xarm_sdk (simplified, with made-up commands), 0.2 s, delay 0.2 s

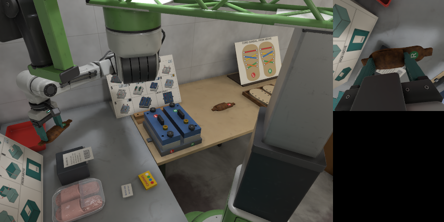R 711 81 140, 0 0 -100, 6 -100 0, 71. Base. Camera 16 479 717, 34 -74 -58, -91 -42 1
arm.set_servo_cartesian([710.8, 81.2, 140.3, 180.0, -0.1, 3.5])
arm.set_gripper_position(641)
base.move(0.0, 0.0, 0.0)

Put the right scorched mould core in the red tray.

arm.set_servo_cartesian([740.4, 69.6, 141.0, 180.0, -0.1, 8.0])
arm.set_gripper_position(547)
base.move(-0.2, 0.0, 0.0)
